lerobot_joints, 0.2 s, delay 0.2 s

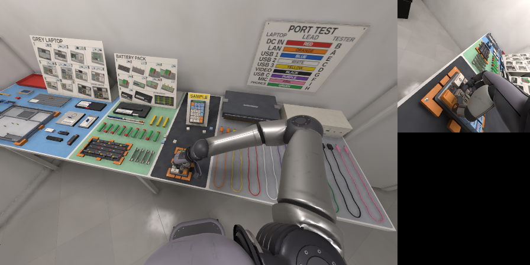R joints 97 38 58 120 -113 -29 22, 388 32 26, -1 -2 -100, 34 94 -2, 7, tips 15 25 90, 15 51 93, 5 37 56, -8 35 50. Torso joints 753. Base. Head -8 52. Camera 125 -12 619, 61 -8 -79, -14 -99 0
{"j1.pos": 96.7, "j2.pos": 38.3, "j3.pos": 58.3, "j4.pos": 119.6, "j5.pos": -113.5, "j6.pos": -29.1, "j7.pos": 22.4, "grip.pos": 8, "thumb_x.pos": 14.9, "thumb_y.pos": 24.5, "thumb_z.pos": 90.4, "index_x.pos": 14.9, "index_y.pos": 51.0, "index_z.pos": 92.6, "middle_x.pos": 5.2, "middle_y.pos": 36.5, "middle_z.pos": 56.1, "ring_x.pos": -8.2, "ring_y.pos": 34.8, "ring_z.pos": 50.0, "t1.pos": 753.4, "forward.pos": 0.0, "left.pos": 0.0, "turn_left.pos": 0.0, "pan.pos": -8.0, "tilt.pos": 52.1}

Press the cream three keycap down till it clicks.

{"j1.pos": 101.9, "j2.pos": 35.7, "j3.pos": 56.8, "j4.pos": 118.7, "j5.pos": -102.6, "j6.pos": -35.1, "j7.pos": 17.1, "grip.pos": 18, "thumb_x.pos": 13.9, "thumb_y.pos": 19.5, "thumb_z.pos": 90.4, "index_x.pos": 13.9, "index_y.pos": 58.2, "index_z.pos": 91.5, "middle_x.pos": 5.2, "middle_y.pos": 36.5, "middle_z.pos": 60.1, "ring_x.pos": -8.2, "ring_y.pos": 33.8, "ring_z.pos": 54.0, "t1.pos": 753.4, "forward.pos": -0.1, "left.pos": 0.0, "turn_left.pos": 0.0, "pan.pos": -8.0, "tilt.pos": 52.0}
